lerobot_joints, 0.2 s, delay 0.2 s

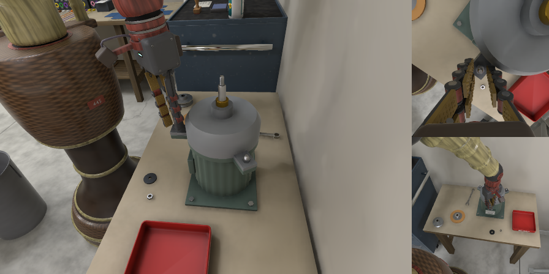R joints 5 12 44 86 5 32 -78, 595 -37 906, 8 4 -100, 93 -37 6, 20. Torso joints 254. Camera 881 -316 1191, -45 60 -66, 83 55 -6
{"j1.pos": 5.1, "j2.pos": 12.4, "j3.pos": 44.4, "j4.pos": 86.5, "j5.pos": 4.9, "j6.pos": 32.0, "j7.pos": -77.7, "grip.pos": 15, "t1.pos": 254.2}

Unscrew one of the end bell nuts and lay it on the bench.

{"j1.pos": 5.0, "j2.pos": 13.3, "j3.pos": 44.1, "j4.pos": 86.7, "j5.pos": 5.0, "j6.pos": 30.9, "j7.pos": -49.3, "grip.pos": 7, "t1.pos": 254.3}
